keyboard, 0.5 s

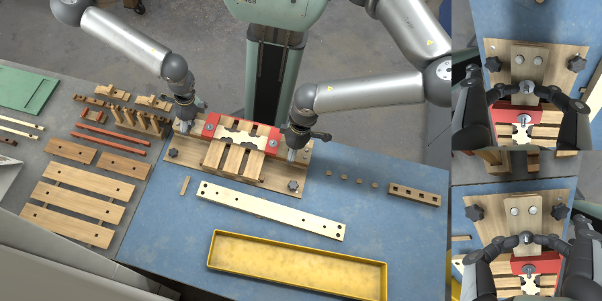R -146 1001 598, 0 100 1, 29 -1 96, 21, tips 0 -21 129, 23 82 143, 0 18 130, -23 82 143. L 186 1000 493, 0 100 0, -30 0 -95, 21, tips 0 20 128, 23 -84 143, 0 -18 130, -23 -84 143. Base. Camera 1064, -3 90 44, 100 3 0

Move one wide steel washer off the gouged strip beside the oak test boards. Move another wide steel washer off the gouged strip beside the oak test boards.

R> r24 w1 x15 index 0 -2 1 ring 0 -4 2 L> d1 r24 w1 x15 thumb 0 -1 -1 ring 0 3 1
